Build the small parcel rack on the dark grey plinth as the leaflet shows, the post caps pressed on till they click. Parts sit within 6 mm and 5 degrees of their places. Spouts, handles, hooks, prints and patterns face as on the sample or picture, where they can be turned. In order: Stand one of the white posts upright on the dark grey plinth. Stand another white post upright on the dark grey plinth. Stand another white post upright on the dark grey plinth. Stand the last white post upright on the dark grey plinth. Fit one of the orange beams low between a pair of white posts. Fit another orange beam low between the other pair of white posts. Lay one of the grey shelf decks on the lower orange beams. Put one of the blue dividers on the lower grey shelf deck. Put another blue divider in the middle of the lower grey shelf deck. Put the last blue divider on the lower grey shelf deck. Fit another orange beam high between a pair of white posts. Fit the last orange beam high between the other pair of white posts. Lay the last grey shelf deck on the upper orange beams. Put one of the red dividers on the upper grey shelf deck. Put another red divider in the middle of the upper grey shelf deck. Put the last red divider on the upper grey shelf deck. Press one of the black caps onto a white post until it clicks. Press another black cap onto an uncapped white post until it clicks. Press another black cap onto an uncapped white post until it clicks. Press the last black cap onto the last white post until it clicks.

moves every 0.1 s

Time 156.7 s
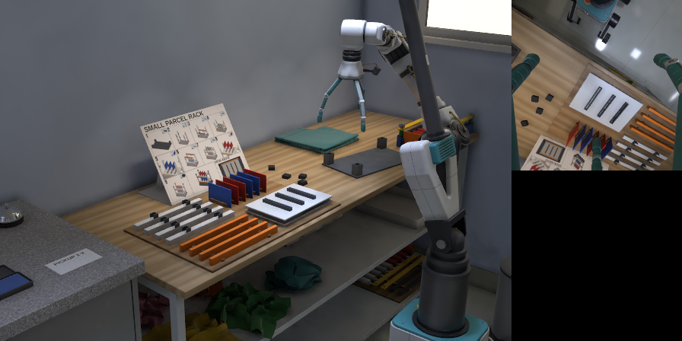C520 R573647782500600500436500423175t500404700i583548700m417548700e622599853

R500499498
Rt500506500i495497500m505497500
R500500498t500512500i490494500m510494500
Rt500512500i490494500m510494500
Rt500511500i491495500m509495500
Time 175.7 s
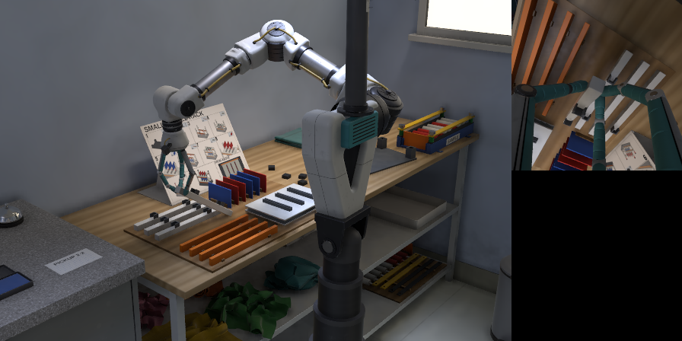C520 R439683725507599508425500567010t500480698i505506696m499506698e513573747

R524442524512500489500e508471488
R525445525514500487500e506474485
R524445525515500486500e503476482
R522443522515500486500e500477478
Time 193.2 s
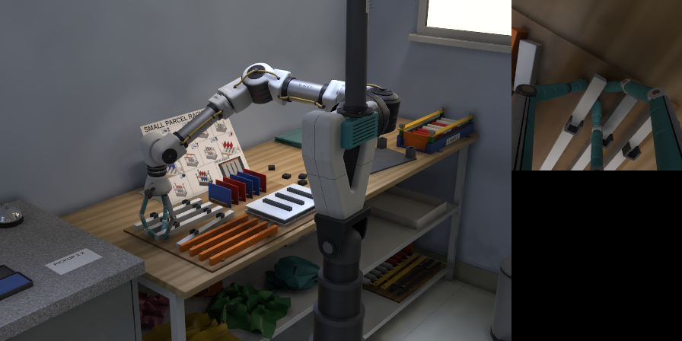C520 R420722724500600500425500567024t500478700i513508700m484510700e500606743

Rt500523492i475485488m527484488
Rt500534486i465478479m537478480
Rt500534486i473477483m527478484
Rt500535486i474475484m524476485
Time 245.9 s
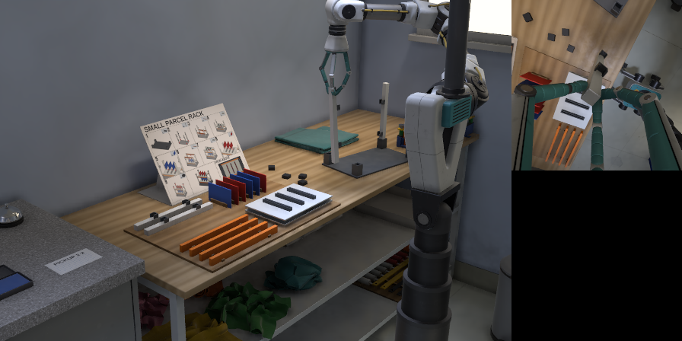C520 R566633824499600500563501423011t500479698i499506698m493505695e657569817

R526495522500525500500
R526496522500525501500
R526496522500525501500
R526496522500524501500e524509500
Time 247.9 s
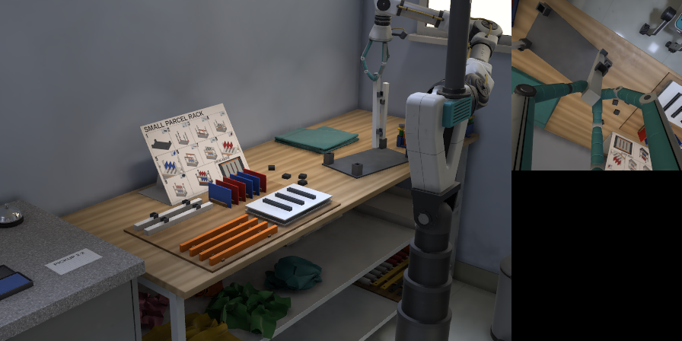C520 R609630864496600506431501428011t500479698i499506698m493505695e688583815

R525498521502525500500
R526498521502524500500
R526497521502524500500
R526497522501524500500
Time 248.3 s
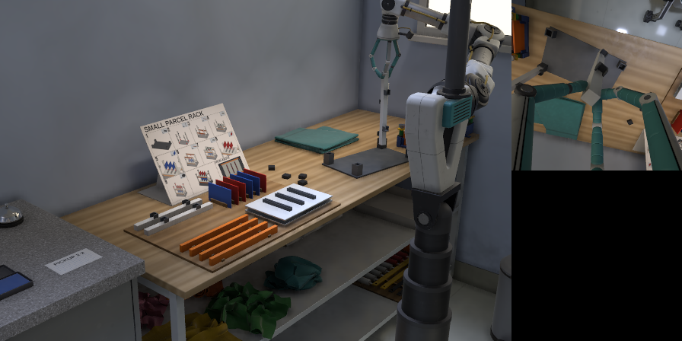C520 R618630873497600509413502450011t500479698i499506698m493505695e691587815

R525498522501525500500
R525499522501525500500
R525499521502525500500
R525499521502524500500e501500500
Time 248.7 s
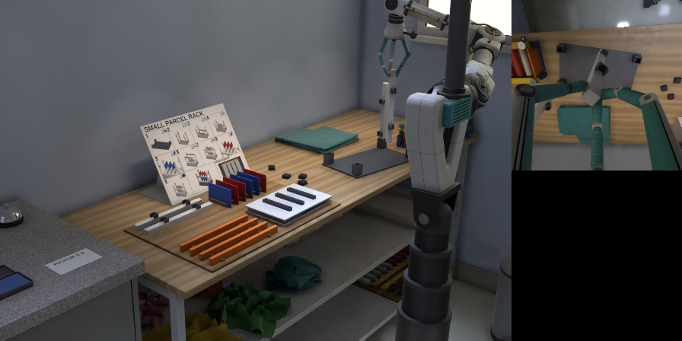C520 R627630881500600510403502478011t500479698i499506698m493505695e692589815

R525499521502524500500
R525499522502525499500
R525500522502525499500
R525500522501525499500
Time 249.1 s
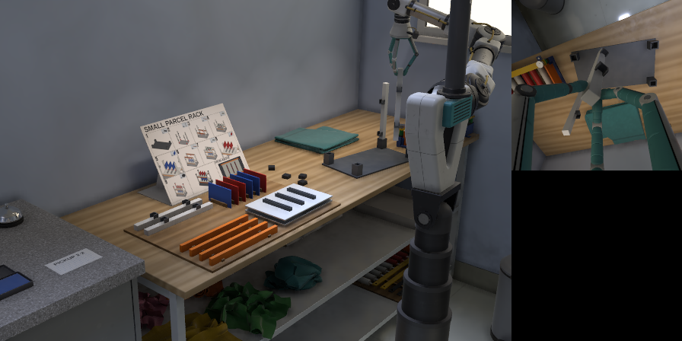C520 R635631889503599511400503507011t500479698i499506698m493505695e692589815

R525500522501524500500
R525501522502524500500
R525502522502524499500
R525503521502525499500e489494504
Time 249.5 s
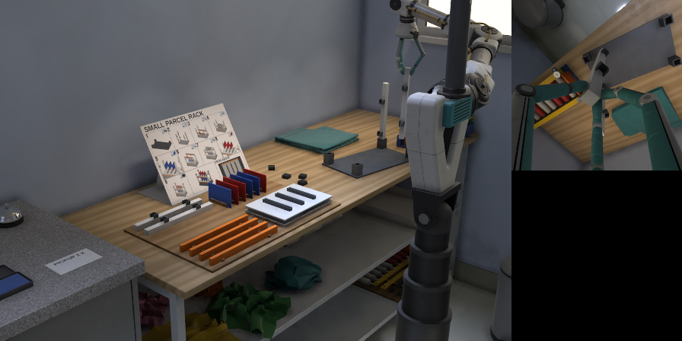C520 R644632897507599510406503534011t500479698i499506698m493505695e690588816

R525504521501525499500e487493503
R525505522502525499500
R525508521502524499500
R522514519502521499500e485505508
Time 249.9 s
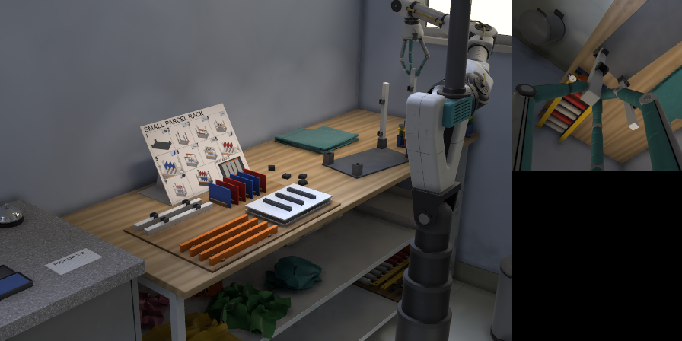C520 R653635905510599509420503560011t500479698i499506698m493505695e686586817

R518518516501518499500e485509508
R512521509e492510506
R506520503501506500500
R502513499
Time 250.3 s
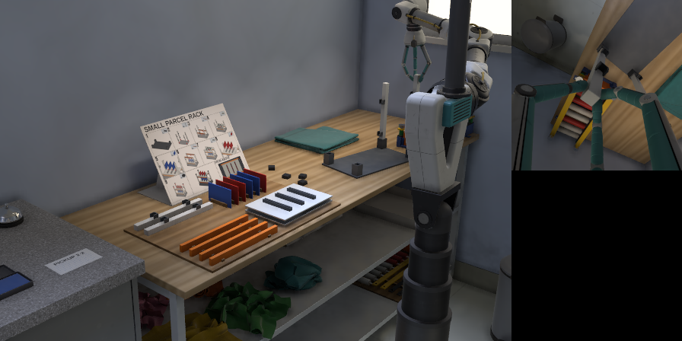C520 R657642909512599508428503570011t500479698i499506698m493505695e684589819

R501505497
hold
hold
hold
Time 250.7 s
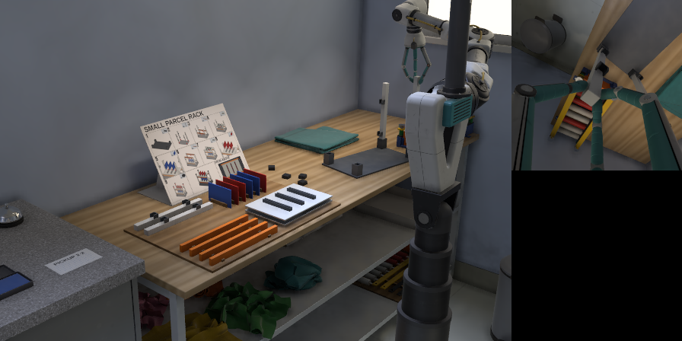C520 R657643909512599509429502570011t500479698i499506698m493505695e685590819

hold
hold
R500498496
hold
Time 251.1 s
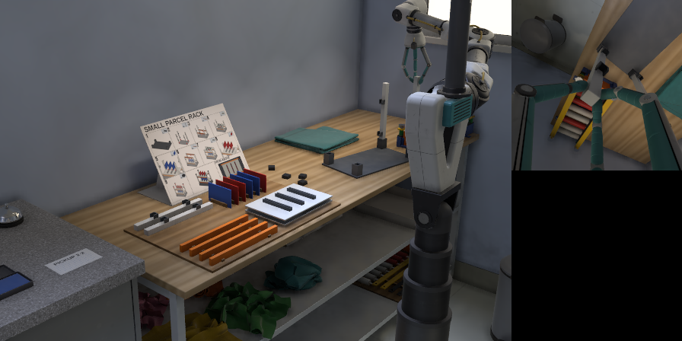C520 R657643909512599509429502570011t500479698i499506698m493505695e685590819

hold
hold
hold
hold
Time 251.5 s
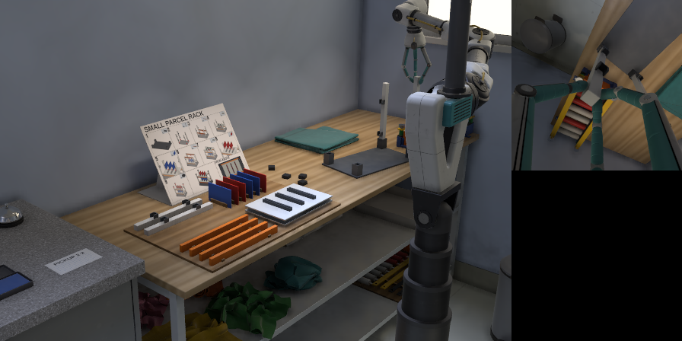C520 R657643909512599509429502570011t500479698i499506698m493505695e685591819

R501500498
R501502499
R501505498
R501505498
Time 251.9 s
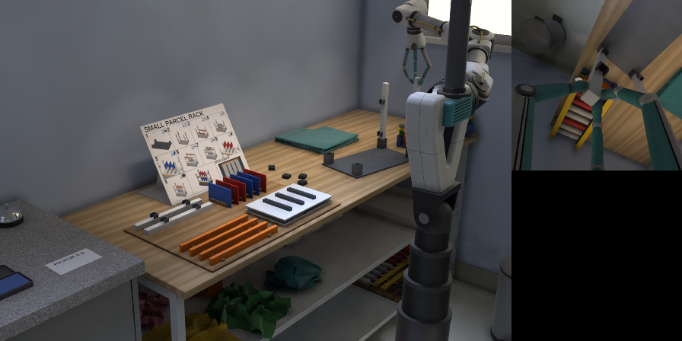C520 R657645909512599509429502570011t500479698i499506698m493505695e685591819

R501505497
R500504497
R500505497
R499505497
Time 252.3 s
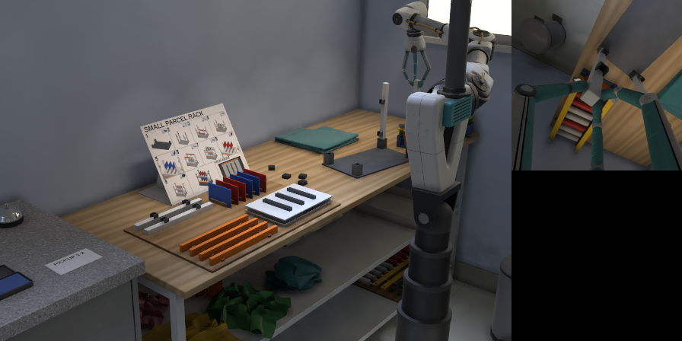C520 R657647909512599509429502570011t500479698i499506698m493505695e686592819

R499505497
R499505497
R499505497
R499505496500500499500
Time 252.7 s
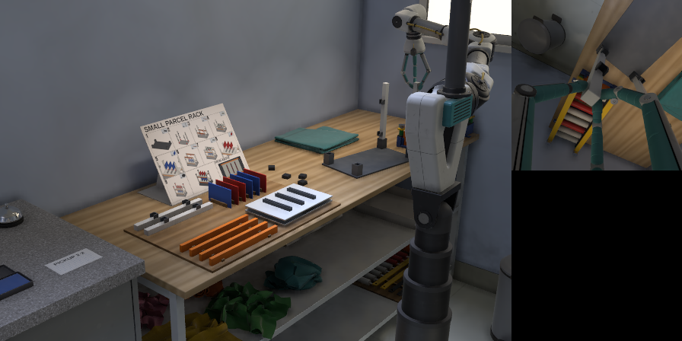C520 R657650909512599509429502570011t500479698i499506698m493505695e686593819

R498505496
R499505496
R499505497
R500505497e497506502
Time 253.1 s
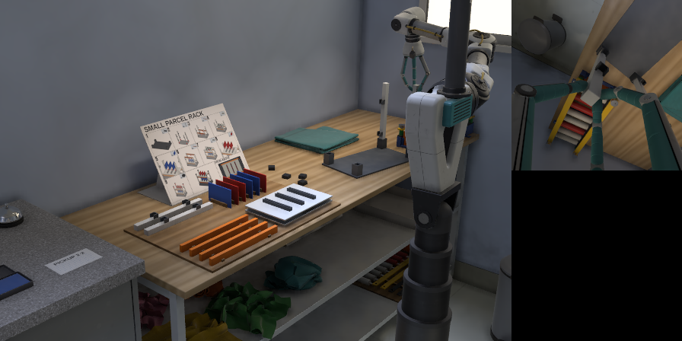C520 R656652909513599509429503570011t500479698i499506698m493505695e687594819

R500505497e497508503
R500505497e497505502
R500505498e497503501
R500505497
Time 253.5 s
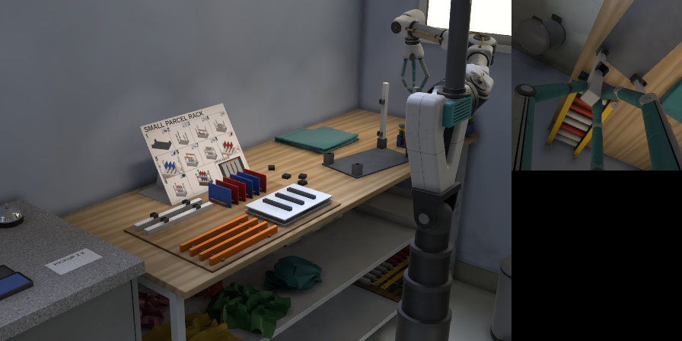C520 R656655909513599509429503570011t500479698i499506698m493505695e687596819

R500505497
R500505497
R500504497
R500503498
